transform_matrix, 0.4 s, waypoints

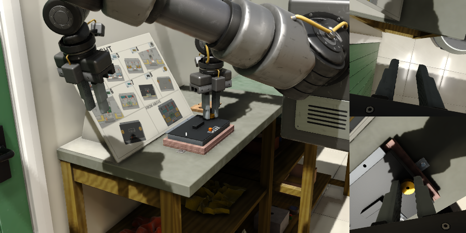R 434 -65 50, 0 0 -100, -39 -92 0, 19. L 474 329 186, 2 -26 -97, -100 -5 0, 27. Base. Camera -169 944 486, 55 -76 -35, -82 -58 -3
right matrix: 0.922 -0.387 0.003 0.434 -0.387 -0.922 0.000 -0.065 0.002 -0.001 -1.000 0.050; gripper: 0.019
left matrix: 0.048 -0.999 0.018 0.474 -0.964 -0.051 -0.260 0.329 0.261 -0.004 -0.965 0.186; gripper: 0.027
base: 0.000 0.000 0.000

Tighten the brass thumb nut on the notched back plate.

right matrix: 0.311 -0.950 0.002 0.434 -0.950 -0.311 -0.002 -0.065 0.002 -0.001 -1.000 0.049; gripper: 0.014
left matrix: 0.048 -0.999 0.017 0.474 -0.965 -0.051 -0.259 0.329 0.259 -0.004 -0.966 0.186
